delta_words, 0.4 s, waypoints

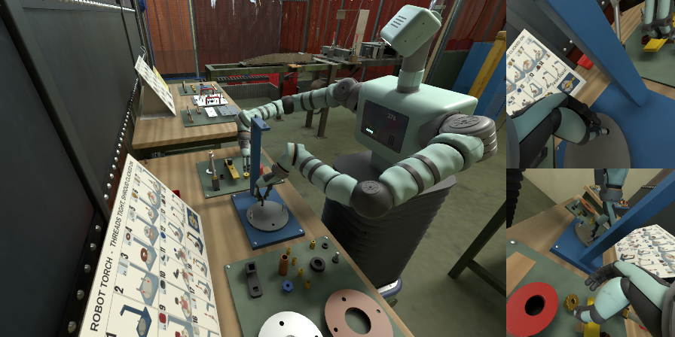R -21 558 872, 0 100 0, -1 0 -100, 37, tips 13 14 104, 20 64 105, 5 64 105. L 45 563 668, 0 100 0, 97 0 25, 0, tips 13 -33 104, 19 -45 105, 4 -47 105. Base. Camera 624, 1 55 84, 100 -1 0

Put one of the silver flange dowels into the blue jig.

R right 0 tipaway 0 close 1t500501500i500499500m500500500 L down 1 tipnear 1 tipleft 2 close 1t499490496i499505498m500507497 B500500500
